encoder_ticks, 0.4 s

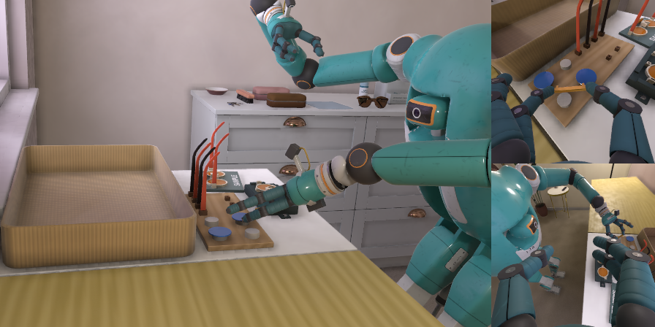R joints 64 63 -2 107 134 -90 51, 401 -150 333, -24 87 -44, 97 24 -5, 59, tips 0 -39 145, 12 38 146, -12 38 146. L joints 63 76 -57 113 -131 22 -67, 582 172 62, 63 -55 -54, -71 -70 -11, 74, tips 0 27 145, 12 -91 136, -12 -36 147. Torso joints 413. Base. Camera 857 1116 432, -24 -93 -28, -97 23 7
2780,2766,2023,3261,3572,1027,2628,59,0,-39,145,12,38,146,-12,38,146,2768,2912,1398,3331,553,2298,1286,74,0,27,145,12,-91,136,-12,-36,147,413,0,0,2048

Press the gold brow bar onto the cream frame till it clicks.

2780,2766,2023,3261,3571,1027,2628,60,0,-39,146,12,38,147,-12,38,147,2880,2841,1385,3361,638,2578,1379,59,0,21,143,12,-91,136,-12,-27,146,413,0,0,2048
